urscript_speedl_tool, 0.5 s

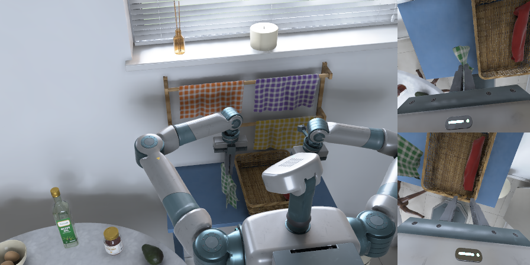R 347 1183 1311, -14 98 12, 97 11 22, 39. L 67 1182 1368, -4 100 0, 99 4 10, 4. Base. Camera 1364, -3 58 81, 100 5 0

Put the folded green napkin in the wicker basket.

speedl(in_tool([-0.003, 0.137, -0.005, -0.03, 0.42, -0.26]), a=5) # right
rq_move(183) # right
speedl(in_tool([0.004, 0.081, 0.013, 0.13, 0.00, 0.00]), a=5) # left
rq_move(242) # left
set_base([0.000, 0.000, 0.000])
